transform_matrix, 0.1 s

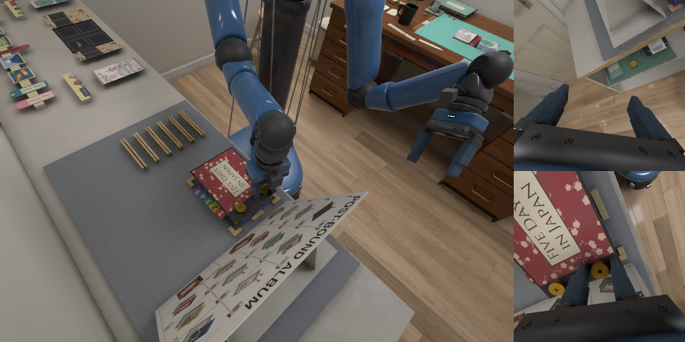R 579 133 86, 0 0 -100, -68 74 0, 36. L 460 494 225, 69 -15 -71, -69 -45 -58, 94. Base. Camera 926 172 670, -56 -10 -82, -30 95 8
right matrix: -0.736 -0.678 0.004 0.579 -0.678 0.736 0.001 0.133 -0.003 -0.002 -1.000 0.086; gripper: 0.036
left matrix: 0.231 -0.685 0.691 0.460 -0.882 -0.447 -0.148 0.494 0.410 -0.575 -0.708 0.225; gripper: 0.094
base: 0.000 0.000 0.000

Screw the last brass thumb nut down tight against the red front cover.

right matrix: -0.348 -0.938 0.003 0.579 -0.938 0.348 0.002 0.133 -0.003 -0.002 -1.000 0.086
left matrix: 0.231 -0.685 0.690 0.460 -0.883 -0.446 -0.147 0.494 0.409 -0.575 -0.708 0.225
